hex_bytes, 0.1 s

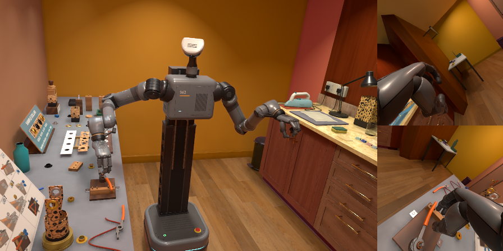R -340 697 1202, 1 100 -3, 49 -3 -87, 28, tips 17 24 124, 26 69 125, 6 69 125, -13 40 66. L 567 501 1312, 26 82 -51, -37 57 73, 14, tips 17 -25 108, 26 -67 109, 6 -43 75, -13 -40 66. Base. Camera 809, 3 34 94, 100 -9 0

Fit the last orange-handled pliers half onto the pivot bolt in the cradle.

8188718058067FA8EBB54800800800800800800800800800800800800800800800800800800DA6800800800800800800800800800800800800800800800
